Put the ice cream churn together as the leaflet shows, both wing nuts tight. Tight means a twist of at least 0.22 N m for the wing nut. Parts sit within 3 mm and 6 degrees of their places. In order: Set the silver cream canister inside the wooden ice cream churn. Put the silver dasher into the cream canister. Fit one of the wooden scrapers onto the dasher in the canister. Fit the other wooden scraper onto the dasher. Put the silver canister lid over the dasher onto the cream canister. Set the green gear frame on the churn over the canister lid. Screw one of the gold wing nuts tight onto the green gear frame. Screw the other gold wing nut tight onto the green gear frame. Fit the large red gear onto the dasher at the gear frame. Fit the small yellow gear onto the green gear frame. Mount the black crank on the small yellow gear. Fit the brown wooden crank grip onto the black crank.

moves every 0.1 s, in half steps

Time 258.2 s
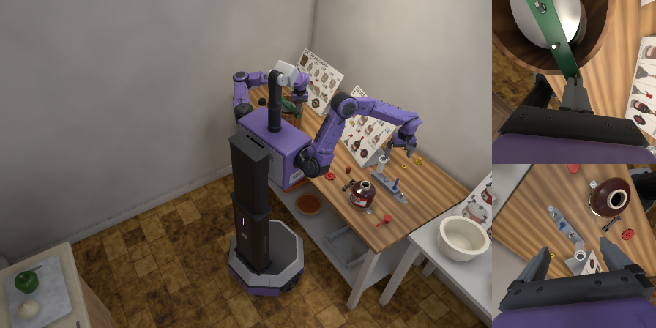C547 R671813551500600500400500499094e593727544 L566834671500600499599500485003e483787685

L498500507502598499500e504518501
L498500507503554501500
hold
hold
L500500506502504499500
hold
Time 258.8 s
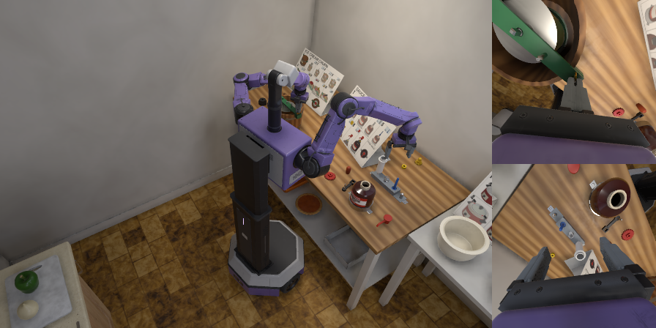C547 R671812551500600500400500499094e593727544 L566834671500600499589500454003e483789685

hold
L500500506502504499519
hold
hold
hold
L502482493
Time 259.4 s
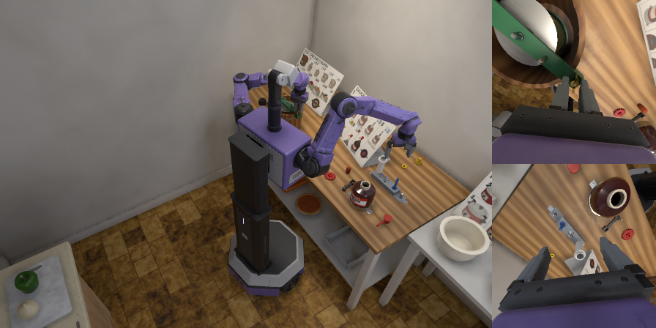C547 R671812551500600500400500499094e593727544 L566835672500600500588500453022e483789685

L506454485500502500500
L519438462500506500518
L536446431500512500500
L551472401500518500500e578484495
L556500384500522500500
